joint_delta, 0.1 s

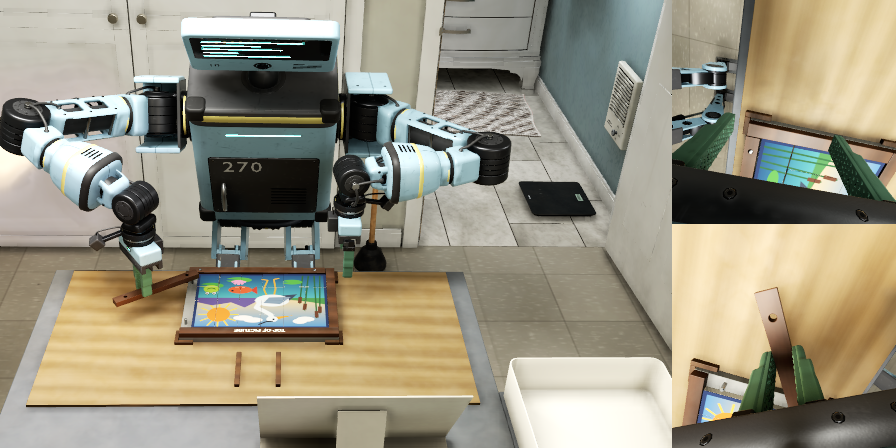R joints 137 51 -118 116 -83 74 119, 450 -247 74, 0 0 -100, -84 -54 0, 19. L joints 120 50 -93 133 93 -88 -8, 364 187 92, -1 -1 -100, 100 -1 -1, 99. Torso joints 418. Base. Camera 1920 44 1173, -84 6 -54, 5 100 4

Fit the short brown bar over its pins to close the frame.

R486447519484507496332494 L512581504482512484402511 T499 B500500500
